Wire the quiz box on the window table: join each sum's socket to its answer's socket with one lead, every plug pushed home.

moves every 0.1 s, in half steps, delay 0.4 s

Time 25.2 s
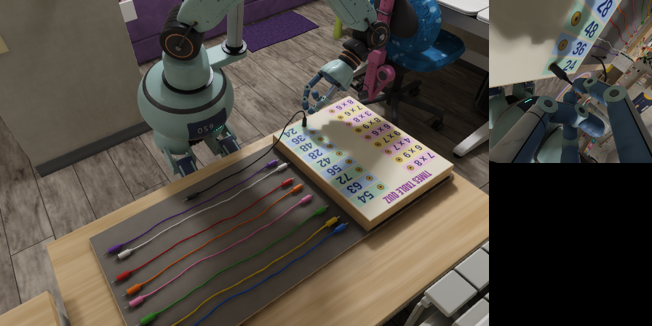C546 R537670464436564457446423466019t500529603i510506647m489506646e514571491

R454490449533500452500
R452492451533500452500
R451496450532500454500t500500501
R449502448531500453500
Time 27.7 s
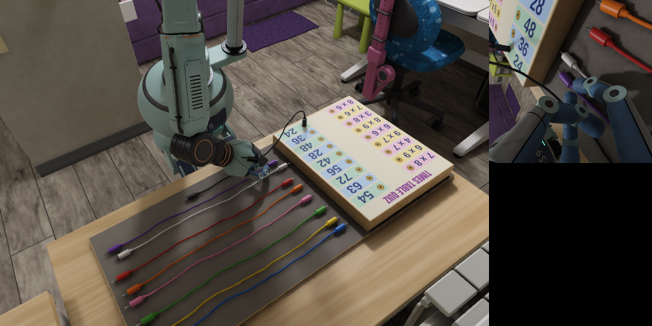C546 R503689429560568541443573462019t500529602i510506647m490506646e466571446

R500514500
Ri500501500m501501501
R502506501t500500499i500504501m501504502
Rt500499498i500507501m502506503
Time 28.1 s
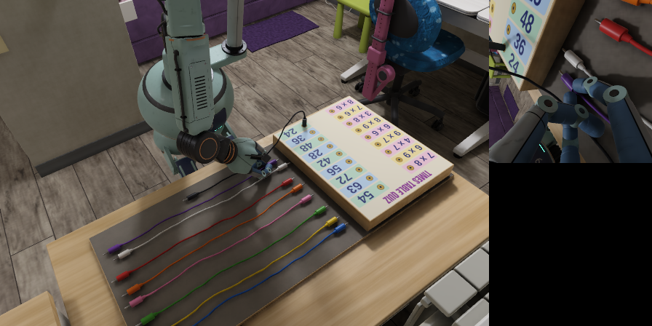C546 R505693433561569540443573462019t500529603i510506647m489505646e467572445

Ri499510501m501509503
Ri499512502m501512503
Ri489503496m510502495
Rt500501501i483495489m515496490
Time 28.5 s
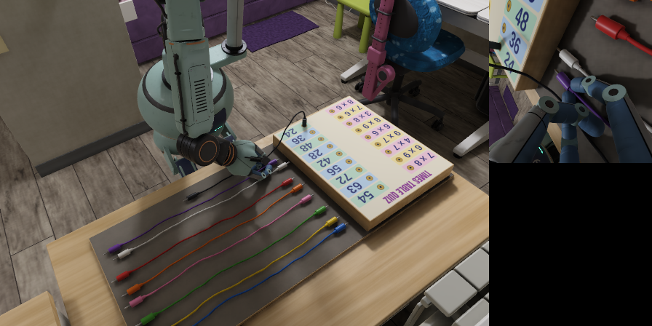C546 R504694432561569540443573462017t500529602i511503646m490503646e467572444

Rt500501502m514496491
Ri486497492m512498493
Ri487499493m512500494
Ri487500494
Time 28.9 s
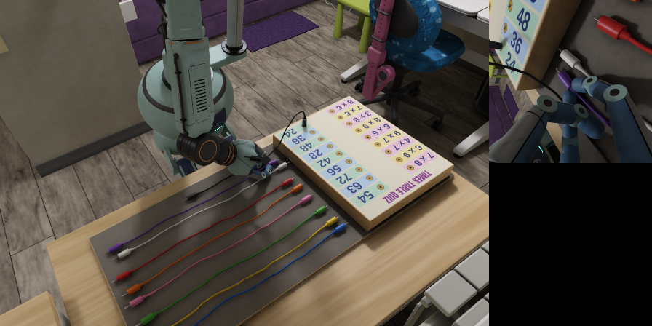C546 R505693432561569540443573462015t500528601i510504646m492504646e467573444

Rt500500499m511500495
hold
hold
hold
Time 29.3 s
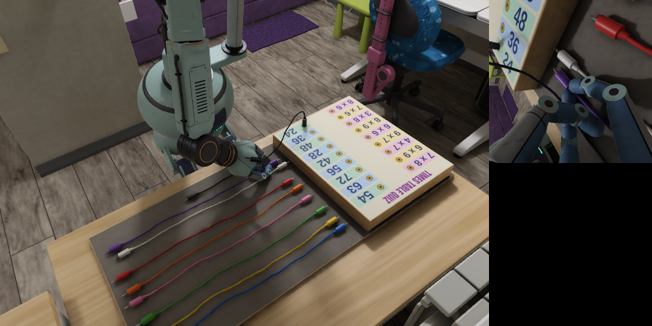C546 R505694432561569540443573462014t500529603i509502644m493501644e467573444

hold
R503478503
R508452506499500502500
R514436509490500515500
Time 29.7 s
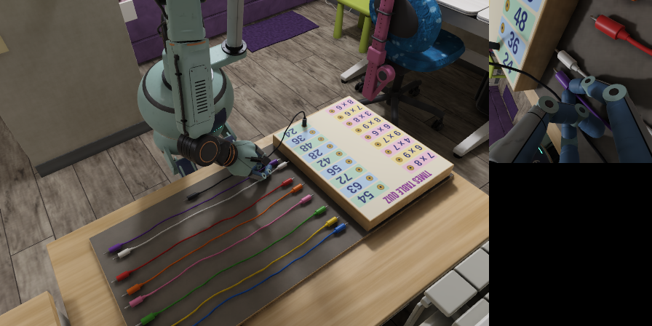C546 R505694432561569540443573462014t500529602i509502644m493501644e467573444

R518430512480500530500
R525434517473498543500
R527444517471500546500
R524460515475500537500
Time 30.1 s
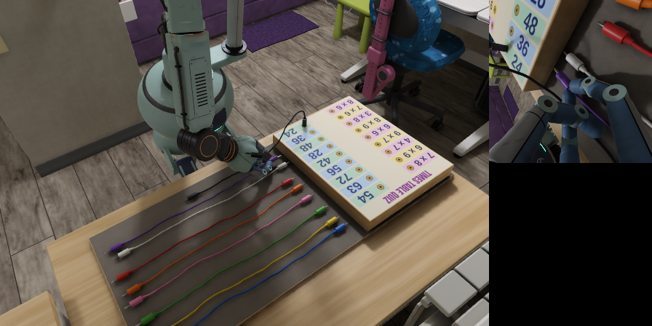C546 R506687433559570539441571461015t500529602i509503644m492502645e467565453

R523472513480500528500
R521480512483500525500
R521480512485500524500
R518484512486500520500
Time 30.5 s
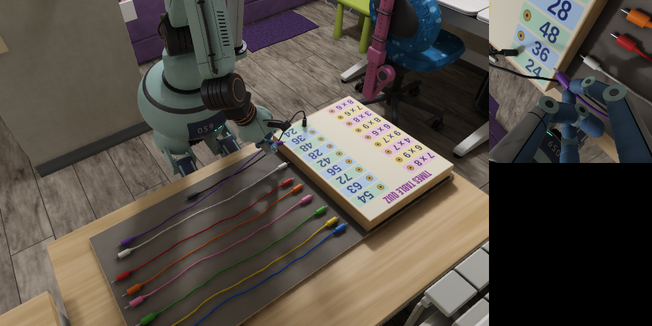C546 R510675436534591523424541449015t500529602i509503644m492502645e469551476

R517490511489500517500
R517492511490500515500
R517492511490500515500
R517492511489502517500
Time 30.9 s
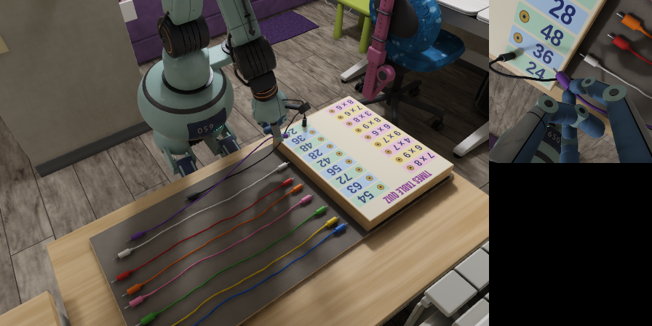C546 R514670439516598511419519445015t500529602i509503644m492502645e468548483

R520492514488502518500
R532494524482500529500
R546496532474500541500
R553498533469500547500
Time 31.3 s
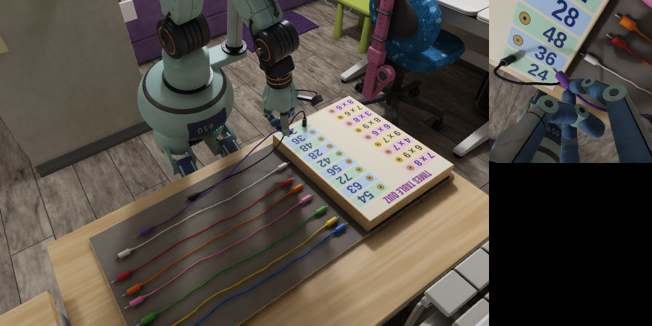C546 R517669441504600502417505444014t500529602i509503644m492502645e470548485

R553500533465500549500
R553504536465500549500
R551508536469502547500
R552512537469502547500
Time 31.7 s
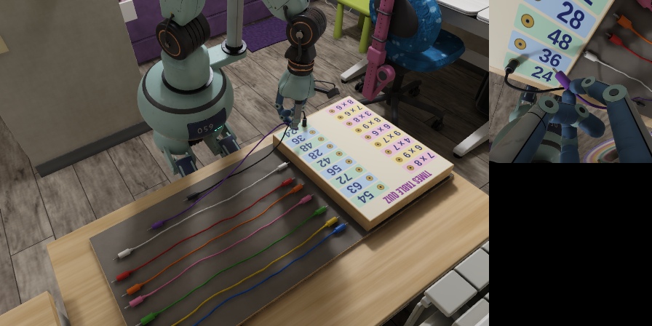C546 R524667446479597486419475446015t500529602i509503644m492502645e481552484

R550516533472500541500
R531522522484500526500
R512526510493500512500
R502518501
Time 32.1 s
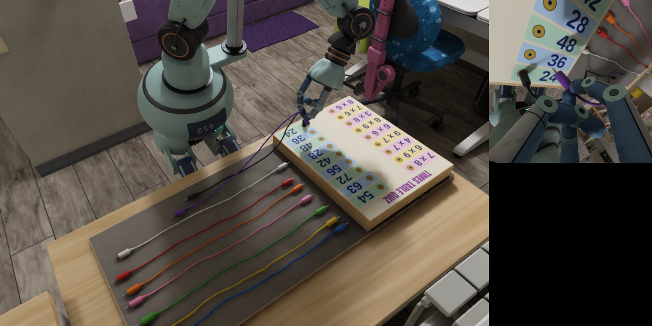C546 R535667452447577464436436458015t500529602i508503644m492502645e506565486

hold
hold
hold
R500506500503498503500
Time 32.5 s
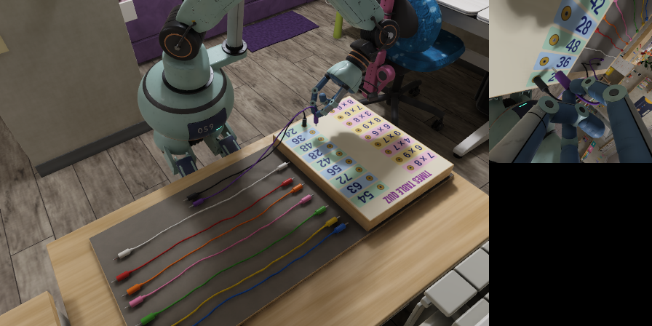C546 R541671456436563456447422466014t500529602i508503644m492502645e517575488

R500510500506496505500
R500512500508494506500
R497512500508494506500
R493514499
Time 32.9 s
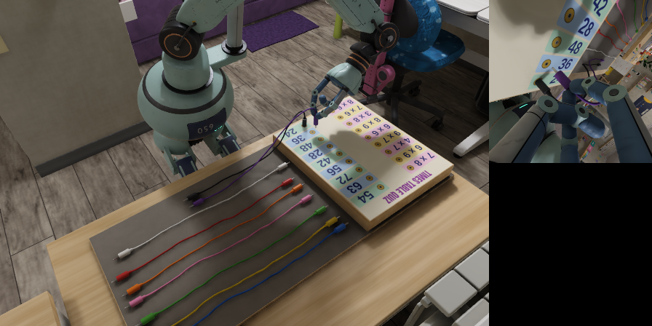C546 R541672456436563456448422465015t500529602i508503644m492502645e517575488

R490514500
R494512501
R500510500
hold
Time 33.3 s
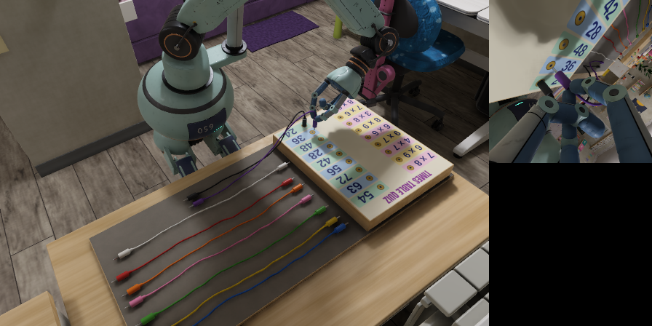C546 R540675456435562457453422459014t500529602i508503644m492502645e518577488

hold
hold
R500502500
hold
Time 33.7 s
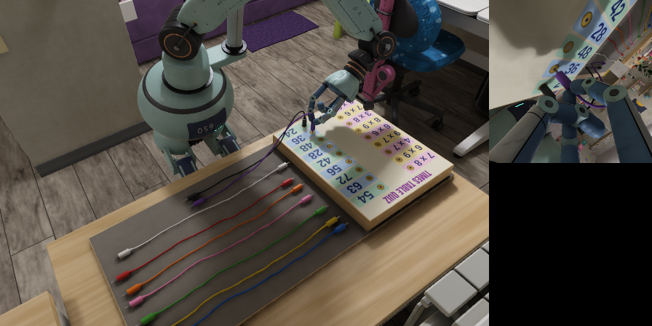C546 R540677456435562457453422459015t500529602i508504644m492503645e519577488

hold
R500508500
R500514500
R500518500
